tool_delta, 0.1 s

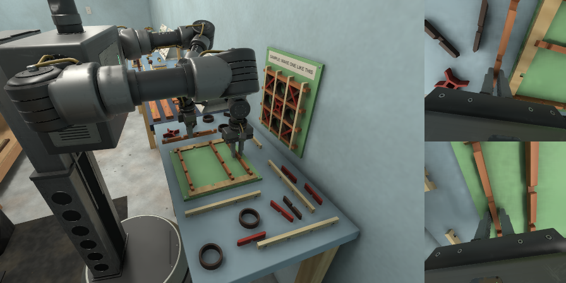R 81 534 712, 0 100 0, -95 0 -33, 20. L -117 519 841, 0 100 -1, 33 -1 -94, 9. Base. Camera 563, -2 55 83, 100 3 0

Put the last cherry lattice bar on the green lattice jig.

R499500498 L500512477501499489491 B500500500
